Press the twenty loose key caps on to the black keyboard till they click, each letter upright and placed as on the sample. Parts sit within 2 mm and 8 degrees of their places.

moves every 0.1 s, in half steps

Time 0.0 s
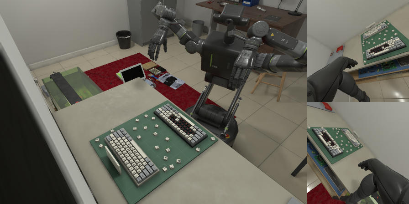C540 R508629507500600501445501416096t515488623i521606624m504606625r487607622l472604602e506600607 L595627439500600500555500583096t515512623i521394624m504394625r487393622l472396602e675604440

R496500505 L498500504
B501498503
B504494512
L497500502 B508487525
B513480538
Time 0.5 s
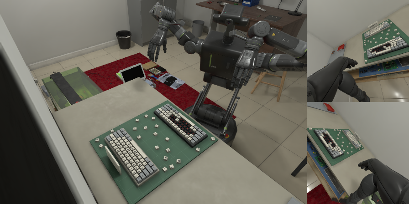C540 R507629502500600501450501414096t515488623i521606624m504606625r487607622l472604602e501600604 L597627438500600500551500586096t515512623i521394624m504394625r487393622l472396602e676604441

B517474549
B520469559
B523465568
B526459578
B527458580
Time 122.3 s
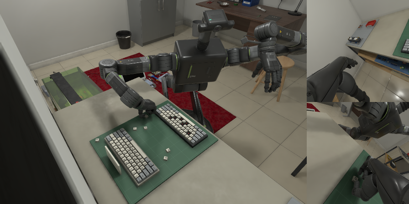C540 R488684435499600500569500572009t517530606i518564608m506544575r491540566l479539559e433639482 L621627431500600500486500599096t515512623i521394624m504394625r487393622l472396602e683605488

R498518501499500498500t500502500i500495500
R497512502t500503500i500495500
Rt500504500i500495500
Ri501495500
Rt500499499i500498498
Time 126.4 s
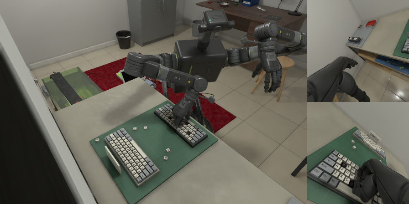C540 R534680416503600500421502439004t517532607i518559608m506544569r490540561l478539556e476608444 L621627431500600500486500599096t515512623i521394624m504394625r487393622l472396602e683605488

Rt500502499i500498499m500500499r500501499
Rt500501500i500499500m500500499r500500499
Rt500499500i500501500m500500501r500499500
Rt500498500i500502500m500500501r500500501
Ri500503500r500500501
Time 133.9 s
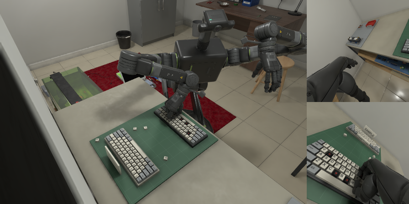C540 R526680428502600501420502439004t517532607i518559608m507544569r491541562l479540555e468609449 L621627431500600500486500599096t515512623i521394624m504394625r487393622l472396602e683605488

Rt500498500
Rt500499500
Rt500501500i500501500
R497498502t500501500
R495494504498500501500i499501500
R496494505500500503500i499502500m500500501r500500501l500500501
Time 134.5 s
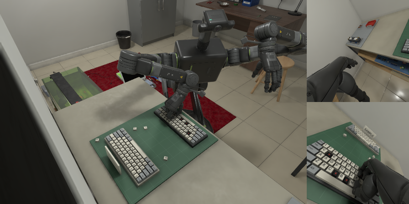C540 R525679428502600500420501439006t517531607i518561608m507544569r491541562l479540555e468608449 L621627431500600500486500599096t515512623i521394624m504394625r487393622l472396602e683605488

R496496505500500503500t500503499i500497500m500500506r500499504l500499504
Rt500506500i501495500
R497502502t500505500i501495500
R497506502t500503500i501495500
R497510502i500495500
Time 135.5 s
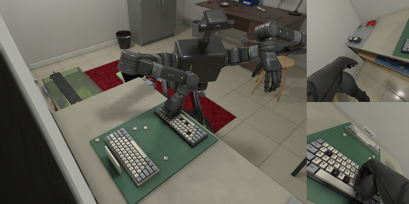C540 R525681428501600499420500440000t517539605i519552606m507543574r491540566l478539559e469609448 L621627432500600500486500599096t515512623i521394624m504394625r487393622l472396602e683605488

Rt500503501
hold
Rt500503501
R497510502t501492501i499510501
R497494502t501487503i498515502
R489484498501496502500t501485503i498516502
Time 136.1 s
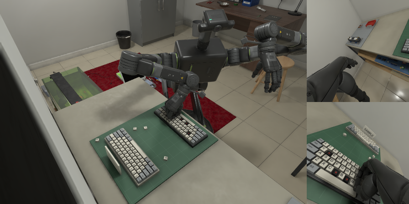C540 R526681428501600500420501439000t518536605i519557606m507544574r491540566l478539559e469609448 L621628431500600500486500599096t515512623i521394624m504394625r487393622l472396602e683606487

R474482495501490502500t500488502i498514503
R446488488501474502500t500499499i500501500
R413496478501456502500t499503499i500496500
R387498468501442502500t499504499e375560600
R374502463502434503500i500497500
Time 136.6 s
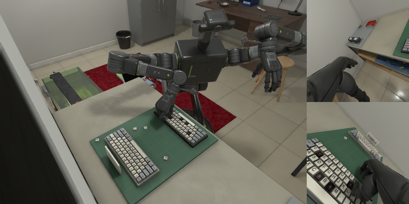C540 R511678424499600502438501421011t517529607i517565608m507544574r491540566l478539559e449616463 L621627431500600500486500599096t515512623i521394624m504394625r487393622l472396602e683605488

R371502462501432504500
R368502462502432506500
R372504464499436506500
R383508466499440506500
R408512475498452504500
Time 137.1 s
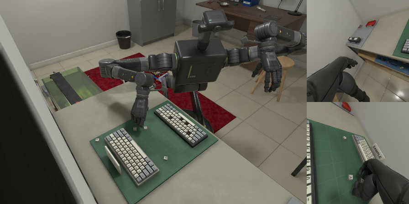C540 R482678415495600501486501401009t517530606i518564608m507544574r491540566l478539559e430645496 L621627432500600500486500599096t515512623i521394624m504394625r487393622l472396602e683606488

R437512483498466504500
R464508492500482503500
R484506499498492501500
hold
hold
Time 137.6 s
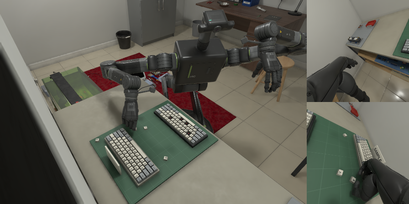C540 R474680413493600499503500400009t517530606i518564608m507544574r491540566l478539559e429651502 L621627431500600500486500599096t515512623i521394624m504394625r487393622l472396602e683606488

R497502502
R497504502
R498516501503500500500
R498530501
R497534500
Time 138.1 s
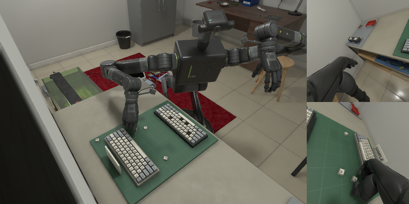C540 R474683413493600501502501400009t517530606i518564608m507544574r491540566l478539559e429650502 L621627431500600500486500599096t515512623i521394624m504394625r487393622l472396602e683606488

R497530502t500501500i500497500
R497518502t501503500i501495500
R497510502i501495500
Rt501503500i501495500
Rt500503500i500495500
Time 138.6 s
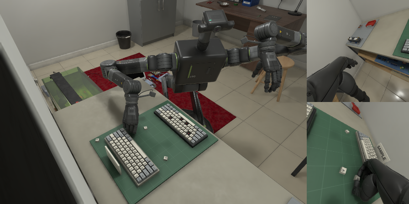C540 R473686412493600500503501400004t518532607i518559609m507544574r491540566l478539559e429651503 L621627431500600500486500599096t515512623i521394624m504394625r487393622l472396602e683606488

Rt500500499i500498498m500500499
R498500501t500501498m500500497r499501498l501500498
R508484501500490500500r500500497
R523464497499476498500t500503499i501496499m500500497r500500497l500500497
R548456494499452498500m500500497r500500497
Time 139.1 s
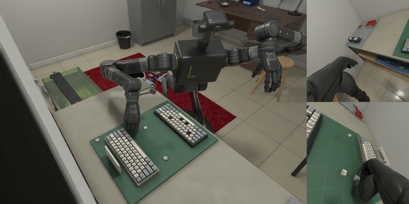C540 R477682412493600500512500401004t518532607i518559608m507544571r490540563l479539557e429650502 L621627431500600500486500599096t515512623i521394624m504394625r487393622l472396602e683606488

R571462491500430500500
R589476488500414500500
R593488487499410498500
R592496485500410497500
R593500487500408497500e535428403
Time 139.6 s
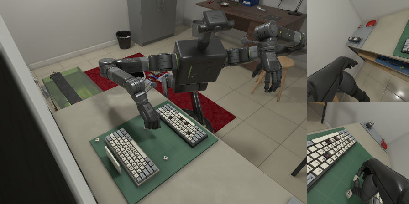C540 R498677408495600496573501432004t518532607i519559609m507544569r490540561l478539556e431640490 L621627431500600500486500599096t515512623i521394624m504394625r487393622l472396602e683606488

R593502487499408498500m500500499r500501499l501501499e548424391
R593502487499408498500
R595502486499408498500
R593502487500410497500
R593502487500408497500
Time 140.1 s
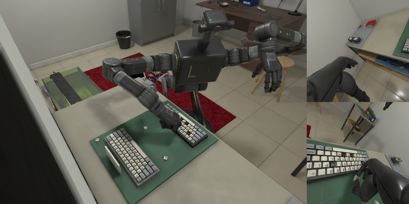C540 R521677404500600494600500501004t518532607i519559609m507544568r490541561l479540555e442628467 L621627431500600500486500599096t515512623i521394624m504394625r487393622l472396602e683606488

R590504487499410498500e610478376
R586506487499416498500e617486386
R574508489499428498500e615492403
R554508494499446498500e594504426
R530508497499468498500e568504451
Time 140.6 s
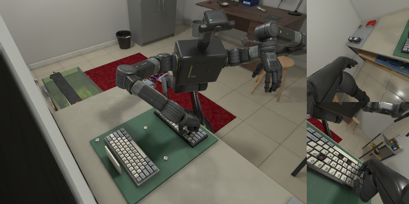C540 R540678401504600495582500557004t518532607i519559609m507544568r490541561l479540555e463626445 L621627431500600500486500599096t515512623i521394624m504394625r487393622l472396602e683605488

R510504500499486498500
R501502502500496500500
hold
hold
hold
R497508500501500502500
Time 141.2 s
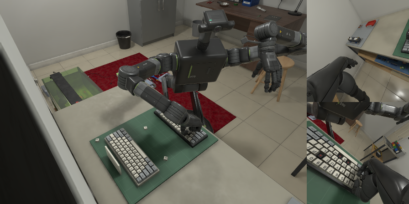C540 R541678401504600495580500560004t518532607i519559609m507544568r490541561l479540555e466626443 L621627431500600500486500599096t515512623i521394624m504394625r487393622l472396602e683605488

R499514498501502504500
R500514500
R498510501
hold
Ri500497499
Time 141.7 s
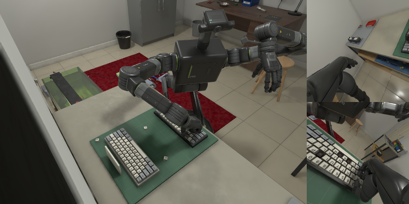C540 R541680401502600495580501560004t518532607i519559609m507544568r490541561l479540555e467626442 L621627431500600500486500599096t515512623i521394624m504394625r487393622l472396602e683605488

Rt500501500i500499500
Rt500499500i500501500
Rt500498500i500502500
Rt500497500i500503500
Rt500499500
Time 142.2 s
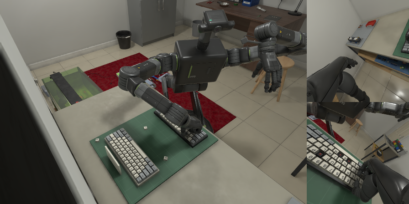C540 R541680400502600495580501559006t518530607i519560608m507544568r490541561l479540555e467626442 L621627431500600500486500599096t515512623i521394624m504394625r487393622l472396602e683605488

Rt500501500
R498498501503500500500
R498494501507500502500
R500494500507500502500i500502500m500500501r500500501l500500501
R500496500505500504500t500503499i500496499m500500506r500499506l500499505
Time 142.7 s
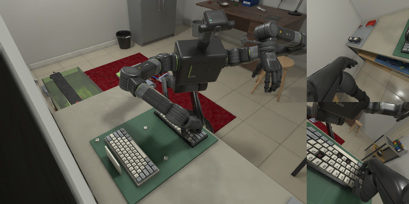C540 R541679400501600499580500560007t518531607i519562609m507544568r490541561l479540555e468626441 L621627431500600500486500599096t515512623i521394624m504394625r487393622l472396602e683605488

R498500501504500502500t500506499i500494499
R497502502l500499503
R497506502i501495500
R498508501i501495500
R498518501
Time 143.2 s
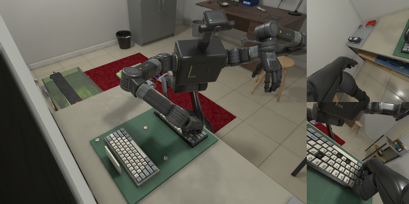C540 R541680400500600501580500560000t518537606i519554608m507544574r490540566l479539560e469627441 L621627431500600500486500599096t515512623i521394624m504394625r487393622l472396602e683605488

R497524502t500502500i500497500
R495522504t500503500
hold
Rt500503501
hold
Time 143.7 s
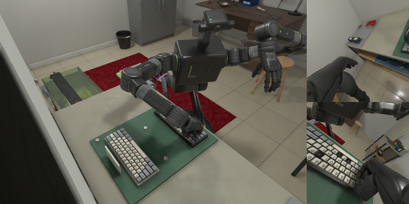C540 R541681400501600500580499559000t517538606i519551607m507544574r490540566l479539560e469628441 L621627432500600500486500599096t515512623i521394624m504394625r487393622l472396602e683605488

Rt500504501
R497510502t500494500i498510501
R497494502t500489501i497516501
R492484496500504500500t500487501i497517501
R482482486500514500500t501489502i498513502e515486496
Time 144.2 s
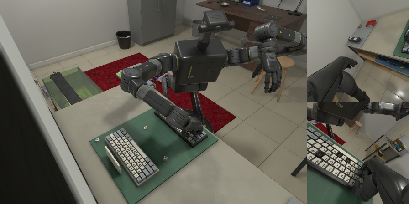C540 R541680400500600501581499559009t517530606i517565607m507544574r490540566l479539560e469627441 L621628431500600500486500599096t515512623i521394624m504394625r487393622l472396602e683606488

R458488464498532501500t500498500i500501500
R433496438498554501500t500503500i500496500
R413500415500572500500
R405504404500580500500i500497500e491506504
R406506406500578500500e498502501
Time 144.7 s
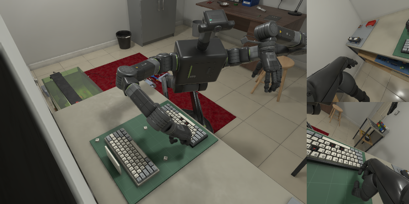C540 R526678384500600501598500518009t517530607i518565608m507544574r490540566l479539560e463627445 L621627431500600500486500599096t515512623i521394624m504394625r487393622l472396602e683605488

R415508414498572501500e506500495
R433510435498558501500e511502492
R453510455498540501500
R475506477497520500500
R490506493
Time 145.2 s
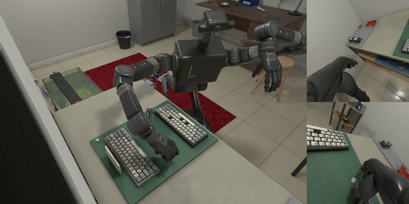C540 R511680369500600501597500476009t517530606i518564608m507544574r490540566l479539560e460628447 L621627431500600500486500599096t515512623i521394624m504394625r487393622l472396602e683605488

R496502501498502501500
hold
R498500504500500500500
R500504503
R501518502
